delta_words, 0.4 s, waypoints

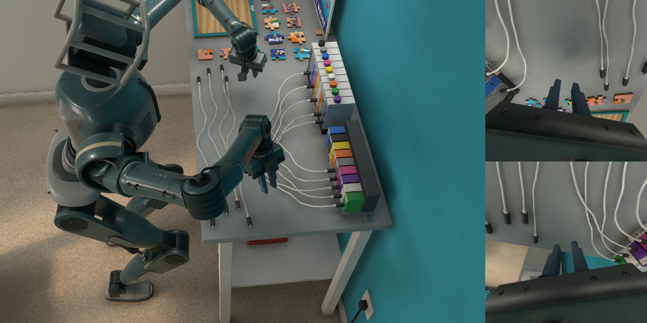R 113 1262 815, 21 94 -27, 79 0 61, 21. L 66 1262 1264, 14 94 31, -92 1 40, 21. Base. Camera 1348, 3 81 58, 100 -3 0

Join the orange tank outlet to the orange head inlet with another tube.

R left 85 down 17 near 9 cw 29 L left 94 down 14 away 84 ccw 29 B500500500
